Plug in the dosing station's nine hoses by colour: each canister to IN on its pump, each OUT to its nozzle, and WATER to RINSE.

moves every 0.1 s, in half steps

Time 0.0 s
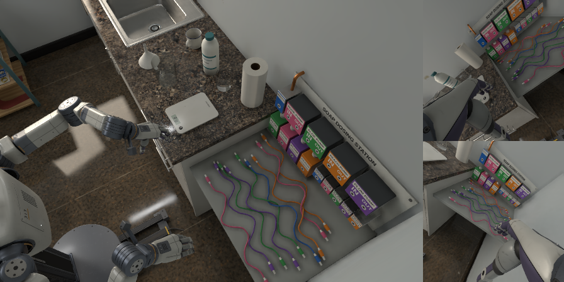C560 R456774300500600500588500547096t515488623i521606624m504606625r487607622l472604602e403772228 L432774400500600500412500453096t515512623i521394624m504394625r487393622l472396602e349759433

hold
Rm500498500
Ri498500500m500481499r500489501l500498501
Ri496500500m500456485r500458494l502476507
Ri495500500m502444462r502436467l506446496
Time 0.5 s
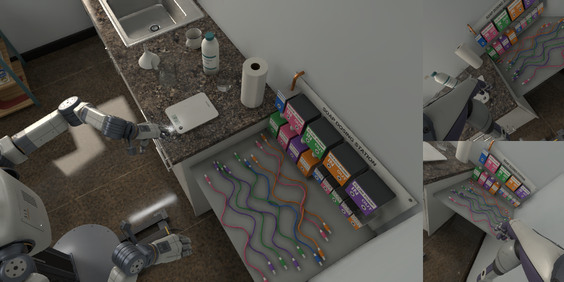C560 R456774300500600500588500547092t515488623i519606624m504585623r487592623l472598605e403772228 L432774400500600500412500452096t515512623i521394624m504394625r487393622l472396602e349759433

Rm502457456r503448447l507438468
Ri498500500m502481468r502476454l504461454
Rm501495486r501496475l502487462
Rm500499494r500500493l500501483
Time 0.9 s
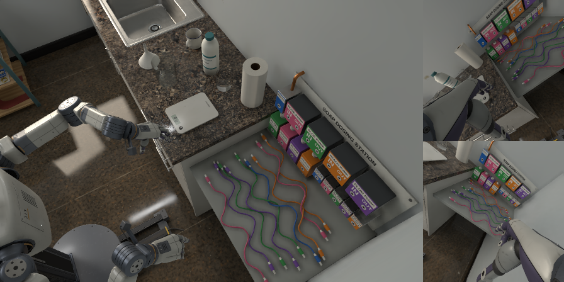C560 R456774300500600500588500547071t515488623i516605624m506543579r490540569l478539563e403772228 L432774400500600500412500452096t515512623i521394624m504394625r487393622l472396602e349759433

Rt500501500i499499500m500500495r500500497l501500495
R488506516511504512500t500511501i499489501l501500498 L479500503
R467514543526512528500t500512501 L448502507
R449516569541520544500t500515501i500485501r500500499l500500499 L416504513
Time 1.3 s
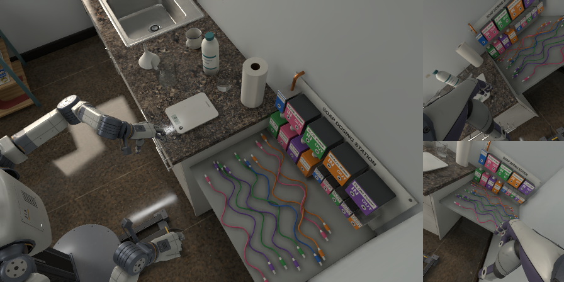C560 R453775304491599508590504544058t515496624i515596625m506544574r490540567l479539560e404773229 L428774401500600500412500453096t515512623i521394624m504394625r487393622l472396602e346761436

R435510584549524557500t500513500i500487500 L395504519e435502560
R431498589553524564500t500513500i500487500 L386504519e417482568
R430486588553524569500t500513500i500488500 L381504519e410472565
R435472579552524571500t500512500i500488500 L381504517e406470558
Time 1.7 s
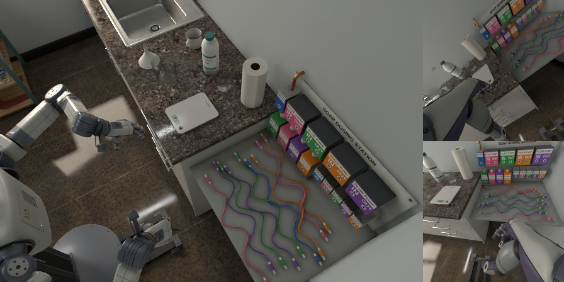C560 R437774326454573550588532534032t515514624i515579625m506544574r490540566l479539560e406779232 L403775405501600500412501452096t515512623i521394624m504394625r487393622l472396602e331759449

R438462573549522571500t500510500i500488500 L383506516e400470552
R443452564547518574500t500509500i500495500 L383506516
R449442557545516575500t500503500i500495500 L382504518
R457432548544514577500t500502500 L385504518
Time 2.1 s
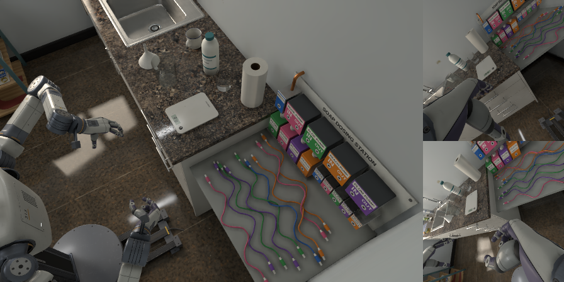C560 R425761340437522575569561540019t515523624i515570625m506543574r490540566l479539560e406787236 L379776409501600500412501452096t515512623i521394624m504394625r487393622l472396602e312756459

R464424540544512577500i500498500 L388504518
R472418528543510578500t501516496i502484496m500500498r500501498l500500498 L400504516
R481416518541506577500t500501500i500498500m500500501r500501500l501500500 L421504513
R493416507540504579500t501515496i502485496m500500499r500500499l501500499 L451502507
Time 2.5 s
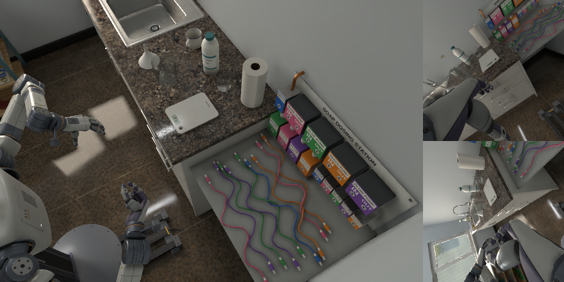C560 R420742345445466576534575558008t515530623i516562624m506543574r490541565l479539559e405794239 L360777412501600500412501452096t515512623i521394624m504394625r487393622l472396602e293758463

R504416498538502580500t500494502i499508502m500500501r500500501l500500501 L479500503
R515418489540500581500t500495501
R523422480540498579500t499492502r500500501
R531428471541496580500
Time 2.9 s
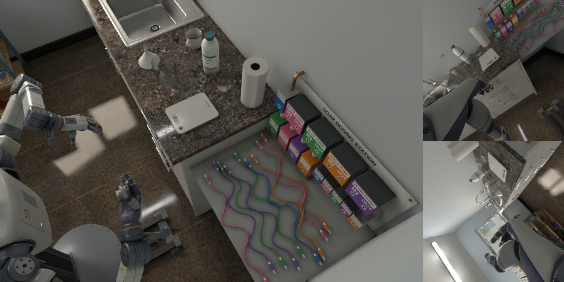C560 R424723342477423560494563578014t515526624i515568626m506543574r490540566l478539560e404800242 L359777412500600500412500452096t515512623i521394624m504394625r487393622l472396602e290758464

R538432467541494580500
R547442459541492580500
R554452454540492579500
R561466450541492577500
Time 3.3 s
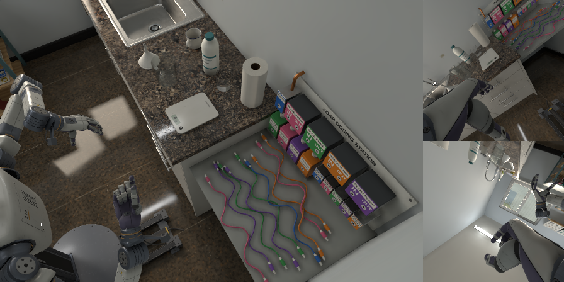C560 R436711332523409535464525590015t515525624i515568626m506543574r490540566l478539560e402805244 L359777412500600500412500452096t515512623i521394624m504394625r487393622l472396602e290758464

R566474447543492578500
R572490444544490577500
R572502441542490576500
R573520442544492577500
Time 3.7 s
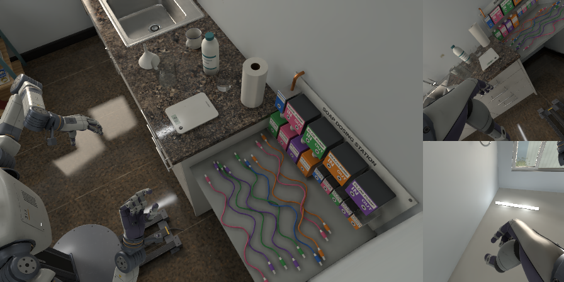C560 R452711319567427512457475587015t515525624i515568626m506543574r490540566l478539560e399808243 L359777412500600500412500453096t515512623i521394624m504394625r487393622l472396602e290758464

R572532441545494578500
R569548444547494577500
R565562445545496575500
R557576449544498577500
